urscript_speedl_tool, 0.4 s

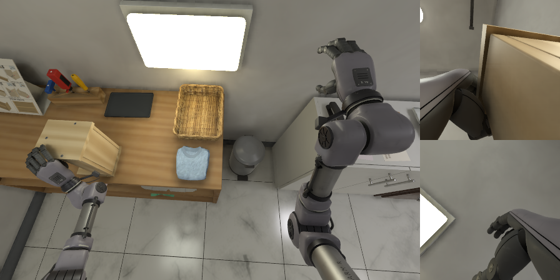R 293 360 362, 4 67 74, -9 -73 67, 78, tips 15 1 125, 25 93 125, 5 94 125, -15 94 122, -38 93 108. L -610 641 242, -68 0 73, 0 100 -1, 31, tips 15 -24 124, 22 -69 125, 5 -70 125, -13 -70 122, -33 -70 109. Base. Head 0 66. Camera 1682, 0 91 41, 100 0 0

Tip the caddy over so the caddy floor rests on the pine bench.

speedl(in_tool([0.000, 0.000, 0.000, 0.00, 0.00, 0.00]), a=5) # right
rq_move(47) # right
set_thumb([0.000, 0.000, 0.000]) # right
set_index([0.000, 0.000, 0.000]) # right
set_middle([0.000, 0.000, 0.000]) # right
set_ring([0.000, 0.000, 0.000]) # right
set_little([0.000, 0.000, 0.000]) # right
speedl(in_tool([-0.005, 0.000, 0.002, 0.01, 0.66, 0.00]), a=5) # left
rq_move(176) # left
set_thumb([0.000, 0.000, 0.000]) # left
set_index([0.000, 0.000, 0.000]) # left
set_middle([0.000, 0.000, 0.000]) # left
set_ring([0.000, 0.000, 0.000]) # left
set_little([0.000, 0.000, 0.000]) # left
set_base([0.000, 0.000, 0.000])
set_head([0.00, 0.00])
